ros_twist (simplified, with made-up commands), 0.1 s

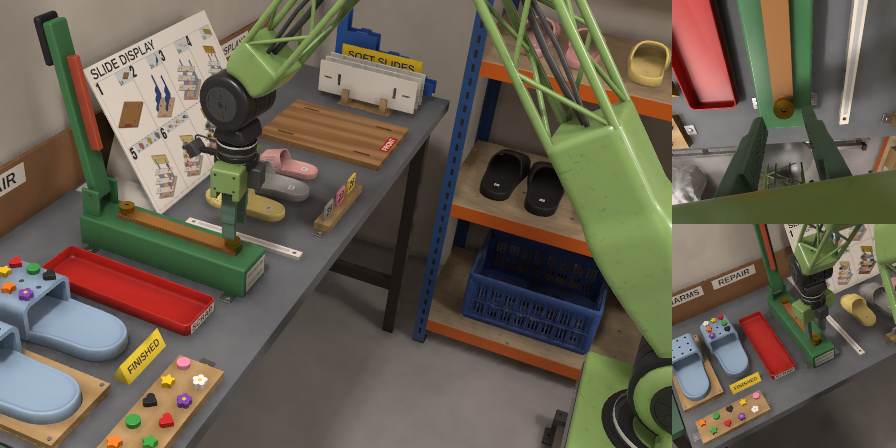R 777 -53 105, 0 0 -100, 18 -98 0, 42. Camera 258 909 834, 28 -79 -54, -92 -39 10

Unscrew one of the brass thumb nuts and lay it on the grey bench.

twist: {linear: {x: 0.011, y: -0.005, z: -0.092}, angular: {x: 0.00, y: 0.00, z: 0.06}}
gripper: {position: 0.036}
